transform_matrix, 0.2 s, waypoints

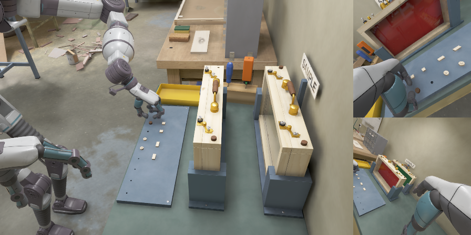R 620 -515 347, 25 15 -96, 84 46 29, 119, tips 21 -14 152, 30 130 154, 6 130 155. L 642 112 23, 0 0 -100, -100 0 0, 7, tips 24 -38 133, 26 -79 135, 9 -54 93. Base. Camera 954 -828 783, -16 77 -62, 99 15 -6
right matrix: -0.486 0.837 0.252 0.620 0.874 0.463 0.151 -0.515 0.009 0.294 -0.956 0.347; gripper: 0.119; thumb: 0.021 -0.014 0.152; index: 0.030 0.130 0.154; middle: 0.006 0.130 0.155
left matrix: 0.004 -1.000 -0.002 0.642 -1.000 -0.004 0.001 0.112 -0.001 0.002 -1.000 0.023; gripper: 0.007; thumb: 0.024 -0.038 0.133; index: 0.026 -0.079 0.135; middle: 0.009 -0.054 0.093
base: 0.000 0.000 0.000

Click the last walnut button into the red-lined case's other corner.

right matrix: -0.486 0.836 0.252 0.620 0.874 0.463 0.151 -0.516 0.010 0.294 -0.956 0.347
left matrix: 0.004 -1.000 -0.001 0.642 -1.000 -0.004 0.003 0.103 -0.003 0.001 -1.000 0.014; gripper: 0.008; thumb: 0.024 -0.039 0.133; middle: 0.009 -0.054 0.092
